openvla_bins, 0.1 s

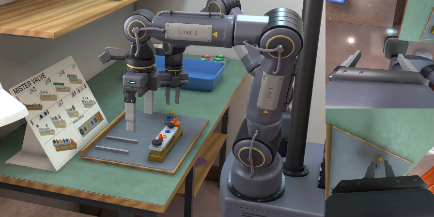R 38 -30 2147, -2 93 36, 98 -5 20, 26. L -54 21 1311, -2 93 36, 31 -34 89, 110. Base. Camera 1630, 2 -93 -36

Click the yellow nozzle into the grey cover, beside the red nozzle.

128 131 128 128 128 128 61 128 128 128 128 128 128 255 128 128 128
